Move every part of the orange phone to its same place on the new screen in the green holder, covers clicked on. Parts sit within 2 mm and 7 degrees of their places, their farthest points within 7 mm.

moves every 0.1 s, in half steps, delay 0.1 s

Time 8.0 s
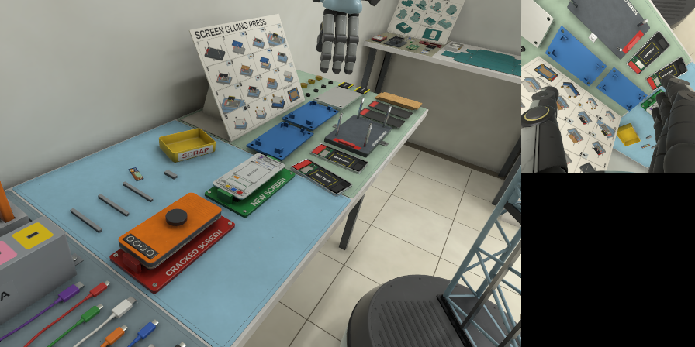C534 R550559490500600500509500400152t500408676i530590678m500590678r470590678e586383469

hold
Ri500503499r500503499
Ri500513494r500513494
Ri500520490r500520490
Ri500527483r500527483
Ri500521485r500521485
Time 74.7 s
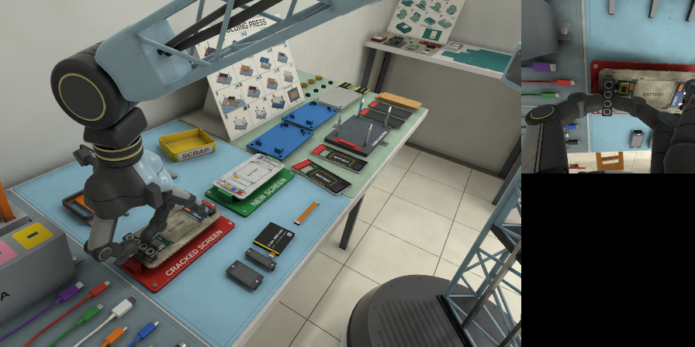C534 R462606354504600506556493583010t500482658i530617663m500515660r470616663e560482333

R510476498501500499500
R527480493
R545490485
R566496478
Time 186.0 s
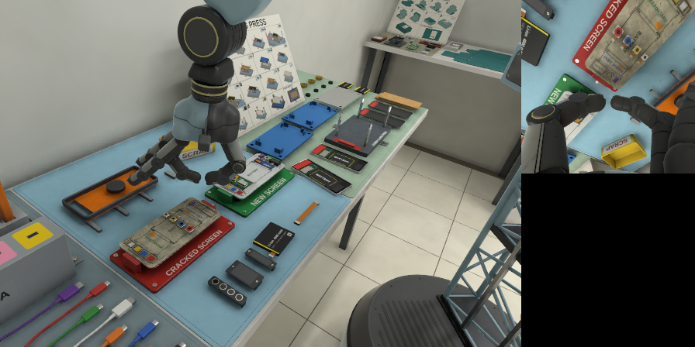C534 R481600391494600501401494511007t500484658i530621660m500514660r470622660e556442371

R483500480501576504500i500503497
R483500478501576501500
R481500482501578501500e510542426
R481500482501578501500i500503497e510546429
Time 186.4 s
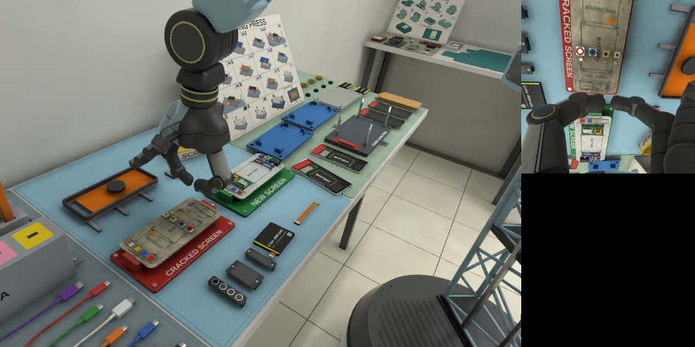C534 R478600387495600505422493562007t500484658i530620661m500514660r470622660e558450357

R481500479503576503500
R481500479503576503500i500503497
R483500483501576501500i500503497
R481500482501578501500i500507494
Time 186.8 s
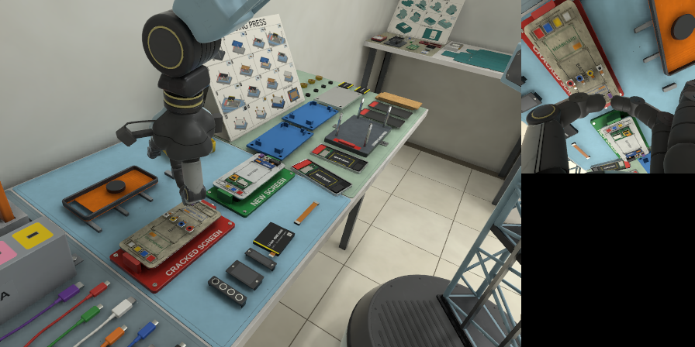C534 R473600382498600509474491596007t500484658i530618663m500514660r470622660e559459345

R481500482503578500500
R483502480503576500500i500507493e500556466
R481504482503574500500i500503497e497556475
R484512485501566501500i500502498e493550485
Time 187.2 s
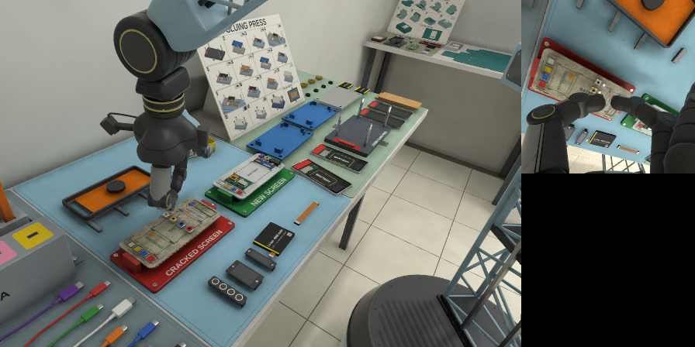C534 R470600379503599510523489597007t500484658i530623659m500514660r470622660e559471338

R486520489500554500500i500503498
R491532494500536500500i500504496
R496540499500518500500i500502498
R499528499500506500500
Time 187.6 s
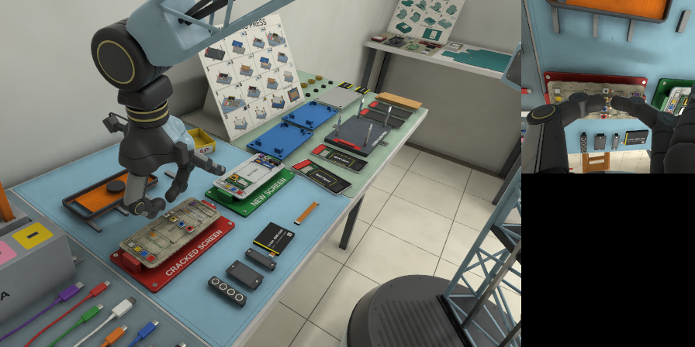C534 R468605377507599509555489583007t500484658i530624657m500514660r470622660e557479338

R500510500500502500500
hold
hold
R500500500499496501500
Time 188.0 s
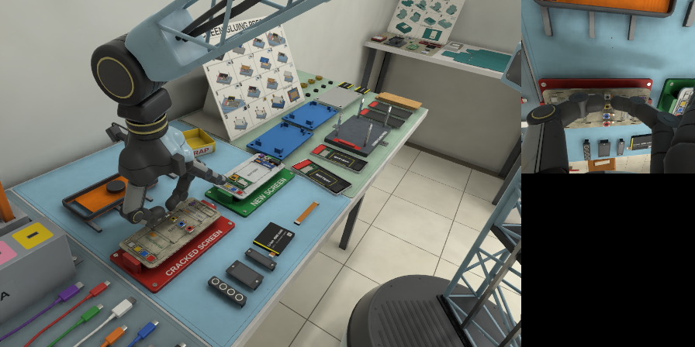C534 R468608376507599509556488582007t500484658i530625657m500514660r470622660e557480338

hold
R501504501500496500500
R500508500
R500508500
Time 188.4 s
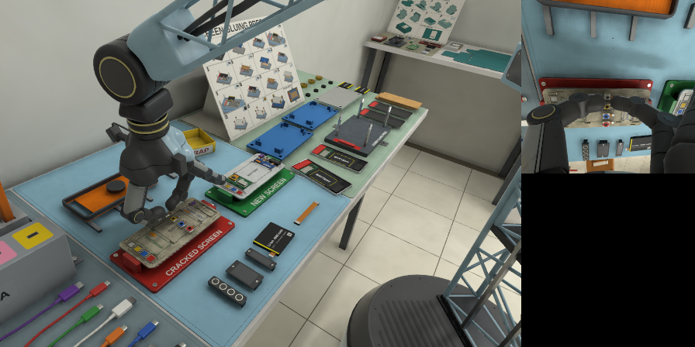C534 R468609376506599509554489584007t500484658i530625657m500514660r470622660e556480338

R500506500
hold
hold
hold
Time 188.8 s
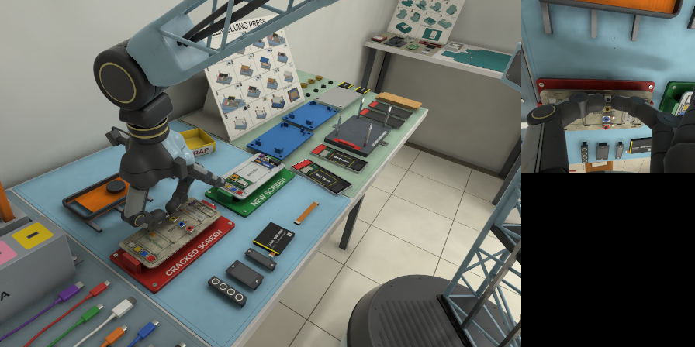C534 R468610376506599509554489584007t500484658i530625657m500514660r470622660e556481338

R501498501
hold
hold
R501500501
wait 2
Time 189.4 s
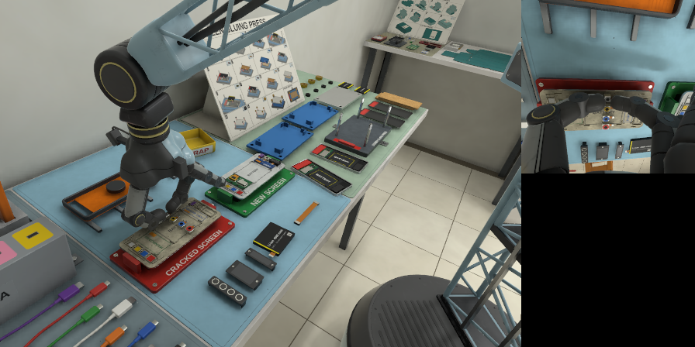C534 R468610377506599509554489584007t500484658i530625657m500514660r470622660e556480338

hold
Rt500503500m500497500r500503497
Rt500505500m500495500
Rm500495500
Rt500499500m500499500
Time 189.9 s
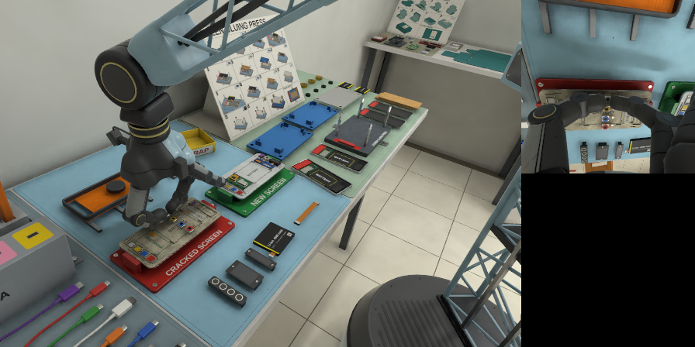C534 R468609377506599509554489584003t500486658i530625657m500512661r470621660e556480338

R500500500t500500499i500497502m500498498r500502498
Ri500496504
Rt500502499i500496503m500498499r500502499
Ri500497503r500502498
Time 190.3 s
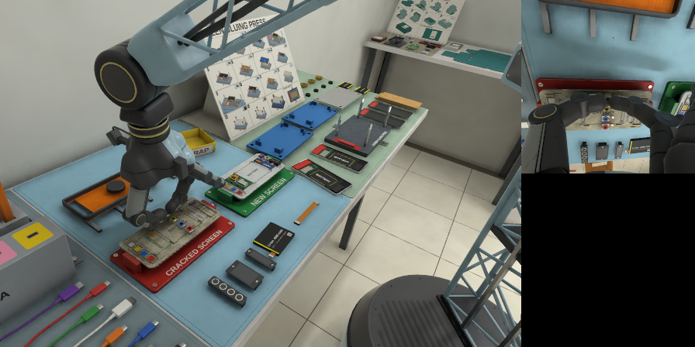C534 R468609377506599509554489584003t500485658i530623659m500512660r470620662e556480338

Ri500499501
R500498500r500499501
R500496500
R500490500
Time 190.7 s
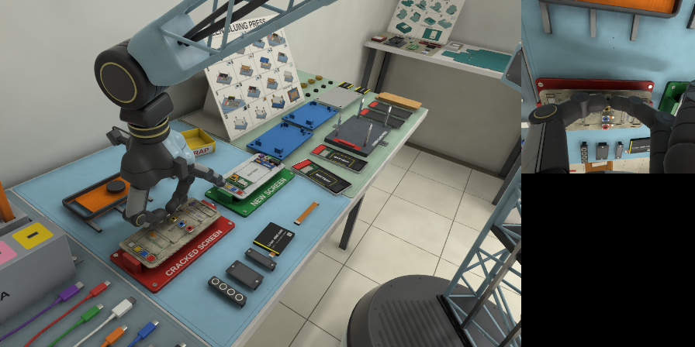C534 R468609377506599509554489584003t500486658i530621661m500512661r470621660e556480338

R500482500t500501499r500500499
R503474503
R506472508r500500499
R516476521r500499501
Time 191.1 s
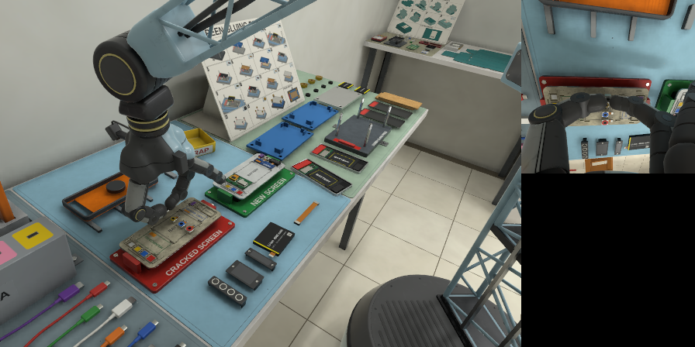C534 R468605377506599509554489584003t500486658i530621660m500512661r470620661e557477338

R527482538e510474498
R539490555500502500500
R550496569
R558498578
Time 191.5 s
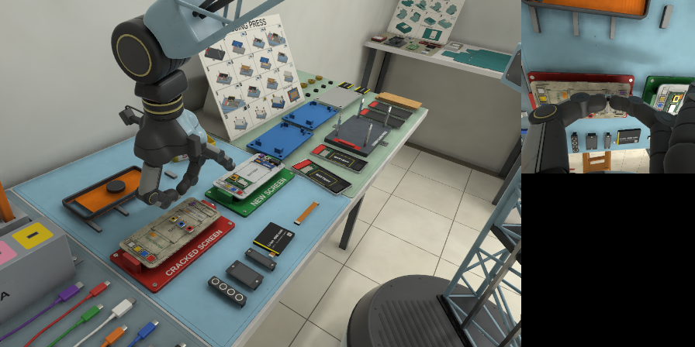C534 R474602386506599509555489583003t500486658i530621660m500512661r470619662e558470340

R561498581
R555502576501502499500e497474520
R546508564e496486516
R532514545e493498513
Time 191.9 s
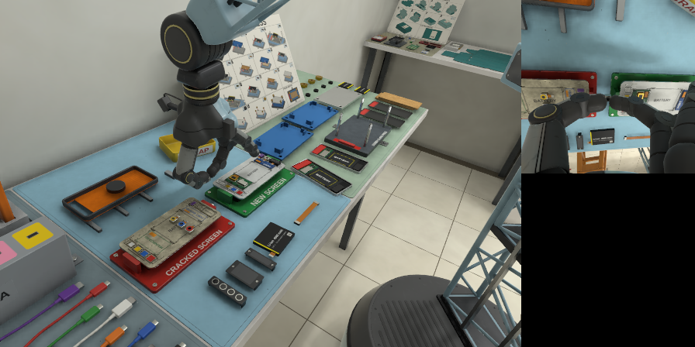C534 R486603402506599509555489583001t500486658i530621660m500511660r470619662e558464344

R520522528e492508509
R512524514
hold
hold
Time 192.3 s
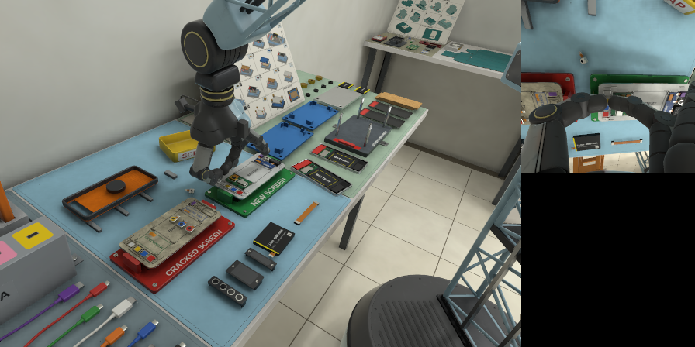C534 R490607407507599509555489583000t500487657i530621660m500510660r470619662e556465346

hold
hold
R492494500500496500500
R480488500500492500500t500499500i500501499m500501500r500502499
